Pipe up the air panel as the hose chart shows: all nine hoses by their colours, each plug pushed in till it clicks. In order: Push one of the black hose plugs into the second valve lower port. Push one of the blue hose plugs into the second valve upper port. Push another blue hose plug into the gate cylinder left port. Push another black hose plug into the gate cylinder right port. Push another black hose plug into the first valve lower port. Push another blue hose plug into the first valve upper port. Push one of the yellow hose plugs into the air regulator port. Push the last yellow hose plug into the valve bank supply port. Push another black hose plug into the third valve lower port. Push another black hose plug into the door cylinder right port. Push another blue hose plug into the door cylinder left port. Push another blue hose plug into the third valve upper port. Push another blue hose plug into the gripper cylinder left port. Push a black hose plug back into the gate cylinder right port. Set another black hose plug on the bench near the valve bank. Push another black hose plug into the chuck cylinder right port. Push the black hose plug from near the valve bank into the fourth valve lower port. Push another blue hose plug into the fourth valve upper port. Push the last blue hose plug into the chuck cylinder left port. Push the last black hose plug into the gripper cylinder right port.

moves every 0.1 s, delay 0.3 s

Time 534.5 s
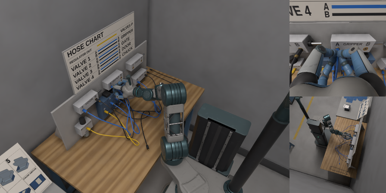C543 R460719500420527553555568548004t500490652i507500651m500513654r486500655e535657419

R495499501
R493499501
R491499502
R489500503
R487500504
R486499504
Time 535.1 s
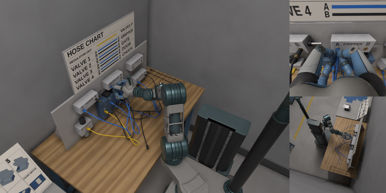C543 R460719500420527553555568548004t500490652i507500651m500513654r486500655e535657419

hold
R489499503
R489500504
hold
R491500503
R494499501
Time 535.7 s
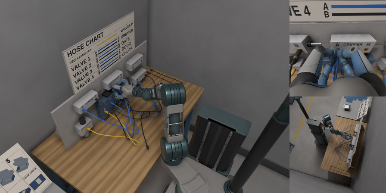C543 R460719501420528553555568548004t500490652i507500651m500513654r486500655e534658420

R497499500
R499499499
R500499499
hold
hold
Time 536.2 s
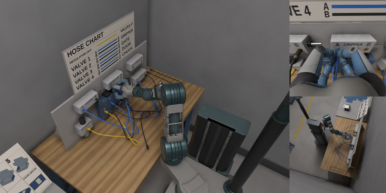C543 R460719500420527553555568548004t500490652i507500651m500513654r486500655e535658419

R500499499t500512493i481500487m500474482r527500482
R501499499t500500499i496500497m500489493r512500493
Rt500487504i514500505m500508501r493500501
Rt500482505i521500506m500515503r486500503
R501499499m500516503r485500503
R501498499i511500503
R504493498499500498500m500504500r496500500
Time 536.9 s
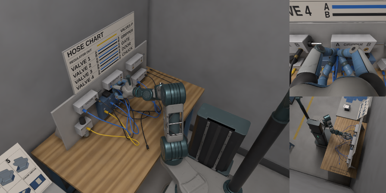C543 R460719500419527553554568549021t500479656i517500655m500519656r480500656e535658419

R510488496498500496500
R519482496496503494500m500499500r501500500
R528480499494505492500
R534482503492508491500e511493469
R539488509491511490500
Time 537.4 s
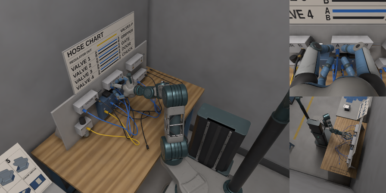C543 R466713499423534553560567544038t500472658i528500658m500529657r471500658e537655412

R539494512491513490500
R537500513492514491500
R536509514492514492500
R536517514491514493500
R536521514491515494500
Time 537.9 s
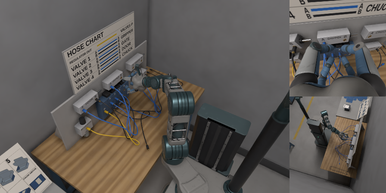C543 R485709503440553560576561522038t500471658i528500658m500529657r471500658e540653400

R535521514491515494500
R534522514491515493500
R534523514491515494500
R532526512492515495500
R530530510492514495500
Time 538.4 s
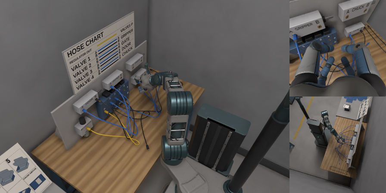C543 R505720511464569563584553491038t500471658i528500658m500529657r471500658e539653403

R524538507492513496500
R519544505492512497500
R516547504492511497500
R515548503493511498500
R513543502494509498500
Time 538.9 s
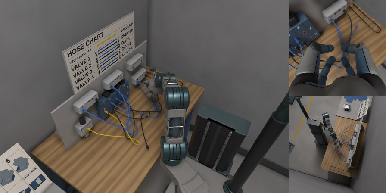C543 R520739516484580557582543462038t500471658i528500658m500529657r471500658e537656414

R510534501495507498500
R506520500497505499500
R503509500
R501503500
hold
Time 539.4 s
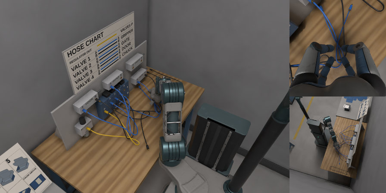C543 R527759517495587550576536445038t500471658i528500658m500529657r471500658e535661425

hold
hold
R498508500503500500500
R497517502507500501500e500503508
R495525503510499501500
R496528503511499501500
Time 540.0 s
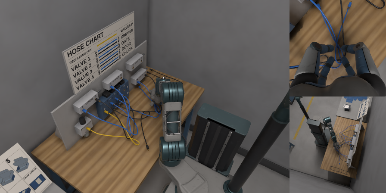C543 R527760517495586551576536446038t500471658i528500658m500529657r471500658e534662426

R496526502508499501500
R497520501505499500500
R499516501
R500513500501500500500
R500508500
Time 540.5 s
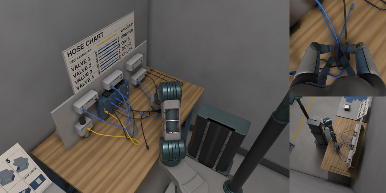C543 R524773519493578563576545453038t500471658i528500658m500529657r471500658e533667434

Rt500506500i494500500m500494500r507500500
R500501500t500504499i496500499m500496499r504500499
R500502500t500509496i486500494m500486494r515500494
R500502500t500509500i491500500m500491500r510500500
R500501500t500509501i491500501m500491501r510500501
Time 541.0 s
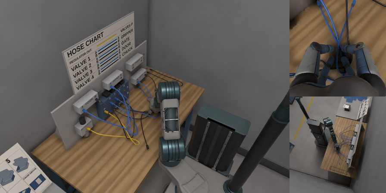C543 R524778519493577564576545453033t500474658i526500658m500526658r474500658e533669436

Rt500507502i495500503m500495503r502500503
Rt500506497i491500496m500491496r510500495
Rt500503500i497500500m500496500r503500500
Rt500506497i491500495m500490495r511500495
Rt500513493i480500488m500478487r522500487
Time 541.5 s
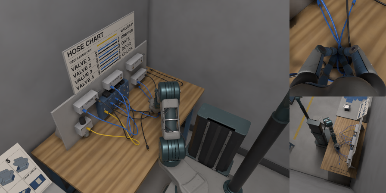C543 R524779519493577564576545453008t500487657i513500657m500515657r486500657e533669436

Rt500502499i495500498m500493497r507500497
Rt500506497i488500494m500486493r515500492
Rt500511493i481500488m500478487r523500486
Rt500512493i479500487m500477486r524500485
Ri480500487
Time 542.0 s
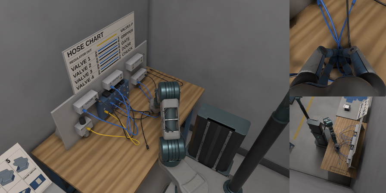C543 R524778519493577564576545453005t500490656i511500656m500514657r487500657e533669436

hold
R500500499
R501499496
R501497492
R501494487
R501493485
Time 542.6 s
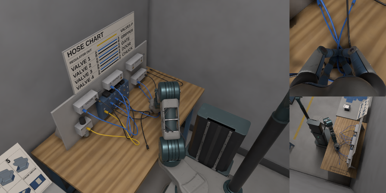C543 R524778518493577564576545453003t500491655i510500656m500513657r487500657e533669436

R501494487
R501496490
R501498495
hold
hold
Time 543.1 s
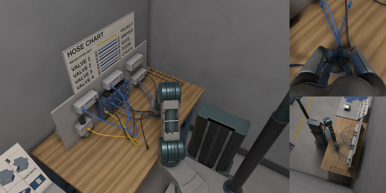C543 R525775512493577564576545454003t500491655i510500656m500513657r487500657e533665431

R501499495
R502498488
R503498479499501500500
R504498473498501500500
R505497469
R506497467498501500500
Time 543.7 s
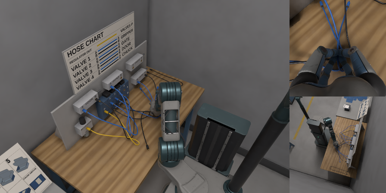C543 R526775508493577564576545453003t500491655i510500656m500513657r487500657e533663428

R506499465
R506500464497501499500
R506502460496502499500e494494472
R506505453494502498500e488497466
R506508444492502498500e487498462
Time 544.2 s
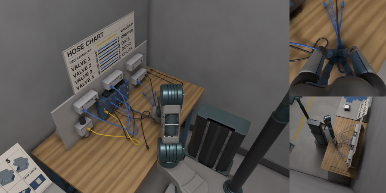C543 R527773492493577563575546452003t500491655i510500656m500513657r487500657e533658417

R507510437490502498500e488497459
R500498458496501499500i481500488r523500486e488497459
R497501464495501498500e488498462
R497501463496501499500e490499464
R496501462497501499500e492498465
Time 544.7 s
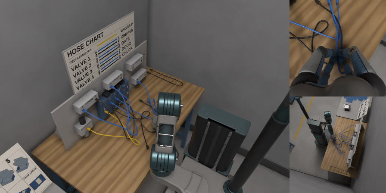C543 R528774470496581559573542447003t500491655i510500656m500513657r487500657e527657398

R491502464497501499500r522500486e492501467
R487503465497501500500e493501468
R485504465497500500500e494500470
R484504465497500499500e493500471
R483503466497500499500e494500472
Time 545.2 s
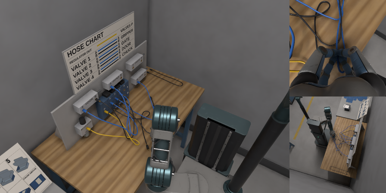C543 R523775448498585553573538443003t500491655i510500656m500513657r487500657e523656379

R483503466497500500500e496500473
R484504466497500500500e498501473
R483504466497500499500e497501474
R483504466498500499500e497501476
R484504467498500500500e499501477
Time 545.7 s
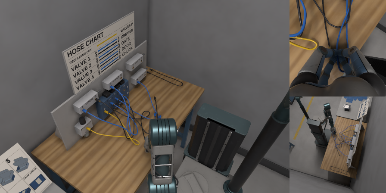C543 R515777431498587549573535441003t500491655i510500656m500513657r487500657e520656364

R487503473498500500500e501501480
R491502480498500500500e501502486
R495501489e501503493
Re502502496
R499500500499500500500
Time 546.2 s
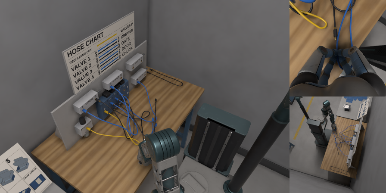C543 R507778415498589546573533440003t500491655i510500656m500513657r487500657e520657353

hold
hold
hold
hold
hold
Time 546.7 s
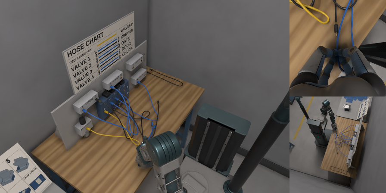C543 R506779413498589545573532440003t500491655i510500656m500513657r487500657e520657352

hold
hold
R497501502
R494503503t500510494i482500489m500479487
R491504505t500504497i490500493m500487491r514500491e497506503
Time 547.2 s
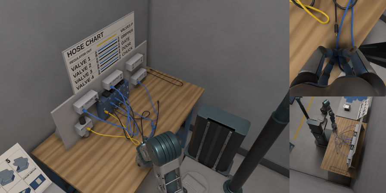C543 R506779413498589545573532440003t500491655i510500656m500513657r487500657e520657352

R489504505t500491500i506500499m500503497r497500497
R493502502t500483502i517500502m500514500r486500500
Rt500482503i519500503m500516501r484500501
R500498501t500489502i516500503m500513502r486500502
R501496500i507500501
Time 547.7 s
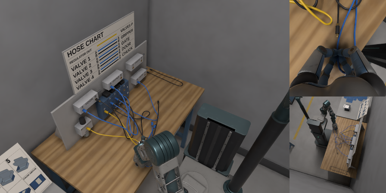C543 R502781415498589545573532440015t500483655i515500655m500517656r484500656e518660354

R500490500i502500500m500506501r494500501
R501483502501500500500m500502501r498500501
R503473507502500500500i499500500m500499500r501500500
R504466514503500500500
R505461521504500500500
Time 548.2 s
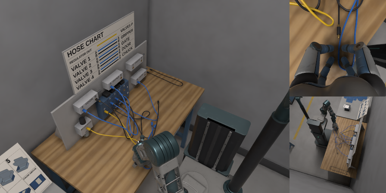C543 R502777416498589545573532440039t500472657i529500658m500530657r470500657e520658351

R507460524505500500500
R507466521504501500500
R504475515503500500500
R502486508
R501495503
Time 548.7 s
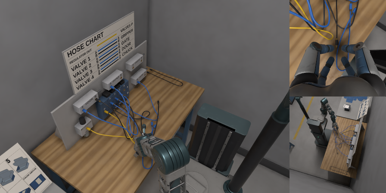C543 R506757426498586552573537442038t500472657i528500658m500529657r471500657e527654342

hold
hold
hold
hold
B497500500
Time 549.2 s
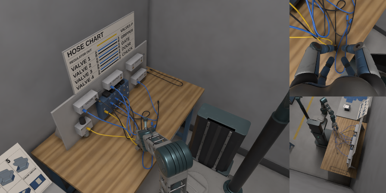C543 R506753428498585553573538443038t500472657i528500658m500529657r471500657e527653340

B487500500
B474500500
B462500500
B453500499
B445500499
B441500500
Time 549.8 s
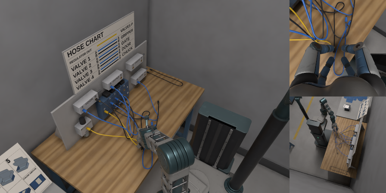C543 R510753434498585553573538443038t500472657i528500658m500529657r471500657e533653349

B440500500
B442500500
B447500500
B456500500
B467500500
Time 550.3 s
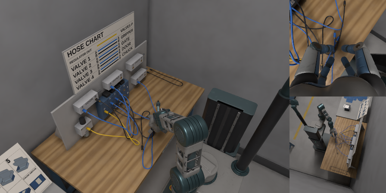C543 R527753461498585553573538443038t500472657i528500658m500529657r471500657e550653376

B479500500
hold
hold
hold
hold
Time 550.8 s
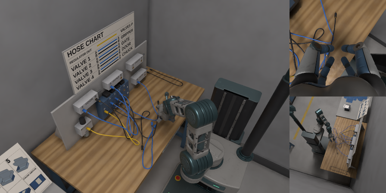C543 R538753477498585553573538443038t500472657i528500658m500529657r471500657e559653389

hold
hold
R499501506501500500500
R498501515503500500500
R496502527505500500500
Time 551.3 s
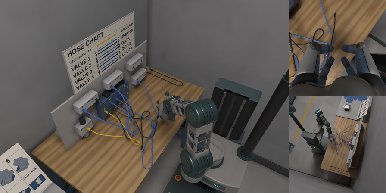C543 R537753476498585553573538443038t500472657i528500658m500529657r471500657e559653389

R495503537507500500500
R495504544508501500500
R495504546509501501500
R494504547509500501500
R494504547509499500500
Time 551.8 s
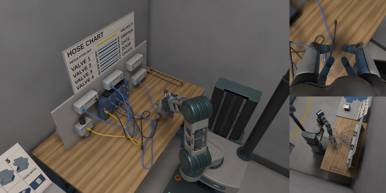C543 R536754490498580559573542446038t500472657i528500658m500529657r471500657e553656401

R494504548510500500500
R495505547510500501500
R495508544510499501500
R496512539510499501500
R496520529508500501500
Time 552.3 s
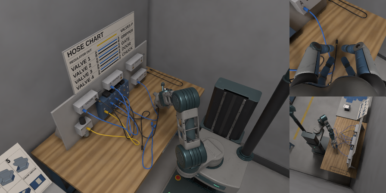C543 R533757518498569573572551453038t500472657i528500658m500529657r471500657e546663420

R498525520506500500500
R499522511504500500500
R499516506
R500508502
R500502500501500500500
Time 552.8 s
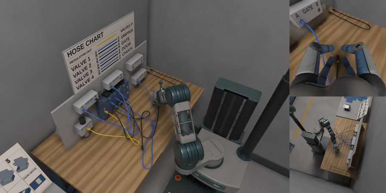C543 R531766532498560580572556460038t500472657i528500658m500529657r471500657e542673435

hold
hold
R500508501500501500500
R501516501500502500500
R501520500500503500500
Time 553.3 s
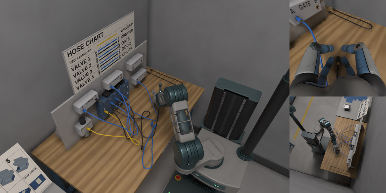C543 R531768533498559581572557461038t500472657i528500658m500529657r471500657e541674436

R501519500
R500515500500501500500
R500511500
R500508499
R500507499
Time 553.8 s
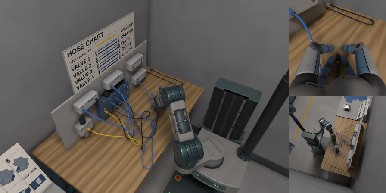C543 R531777533500559581571557458038t500472657i528500658m500529657r471500657e539680441

R500507499
hold
Rm500504502r496500502
Rt500506500i494500500m500498502r502500502
R500506499t500503499i496500498m500500501r500500501
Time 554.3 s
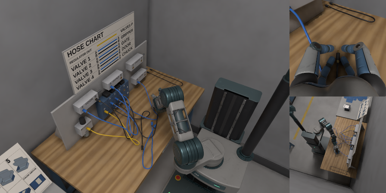C543 R531779534501558581570557458035t500472657i528500658m500525656r475500656e538682442

Rt500509497i486500494m500490496r511500496
R500506500t500516493i475500488m500479489r521500489
R500506500t500522488i467500480m500469480r531500480
Rt500517490i474500483m500469480r531500480
Rt500512493i482500488m500469480r531500479
Ri484500489
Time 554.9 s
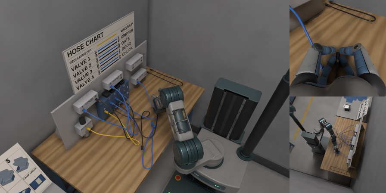C543 R531780533501559581570557458014t500486653i509500650m500519655r481500655e538682442

R501503500
R501500500m500469480
R501496500
R501487500
R501479500
R500477500r531500479
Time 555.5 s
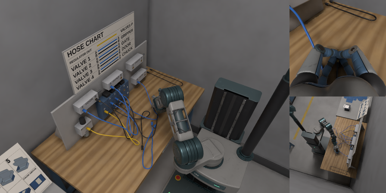C543 R531780533500559581570557458011t500488651i505500648m500518655r482500655e538682442

R500480500
R500487500
hold
hold
hold
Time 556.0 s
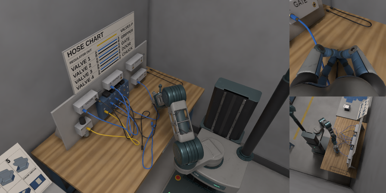C543 R532770533501559581570557458011t500488651i505500648m500518655r482500655e540676437

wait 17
R501495506500498500500
R501489515499494500500
R503482526499490500500
R504477534499486500500
R503477536498483500500
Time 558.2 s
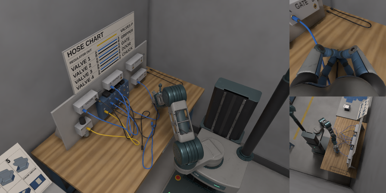C543 R531768535499559581572557459011t500488651i505500648m500518655r482500655e542675438

R502481535498481501500
R500486531499481501500
R499491528500481500500
R498492527500481500500
R498494527499481501500
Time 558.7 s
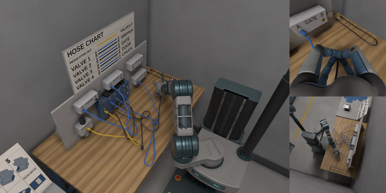C543 R532758554475561575581556481010t500488651i504500648m500518655r482500655e552674449

R498494526499481501500
R496494525499480500500
R492496524500480500500
R488498522500481500500
R484500520499482500500e510524537
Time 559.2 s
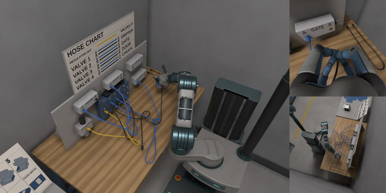C543 R530755566454562563583555506010t500488651i504500648m500518655r482500655e561681466

R481500519499483500500
R480503517499486500500
R480505516500490500500t500512493
R482504512
R487503508
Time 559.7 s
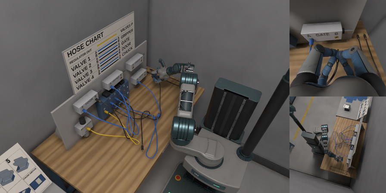C543 R521755578437564543577554533010t500488651i504500648m500517654r483500655e566692486

R493502504i484500489m500472481r527500482
hold
Rm500470479
Rr522500484
hold
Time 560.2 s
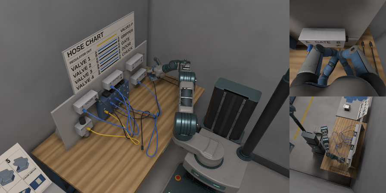C543 R515756582435564540576554536009t500488651i505500649m500517655r490500652e565695491

hold
hold
hold
hold
hold
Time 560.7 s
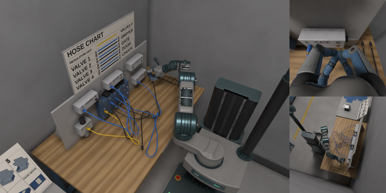C543 R515756582435564541576554536010t500488651i505500649m500517655r490500652e565695491

Rm500469478
hold
hold
hold
hold
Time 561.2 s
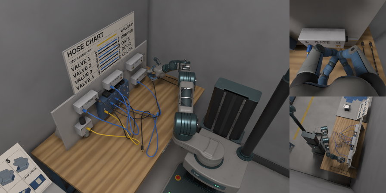C543 R515756582435564541576554536010t500488651i505500649m500518656r490500652e565695491

R500500500500495500500
R499501501500490500500
R500503502500486500500
R499502501500484500500
R499502501500485500500
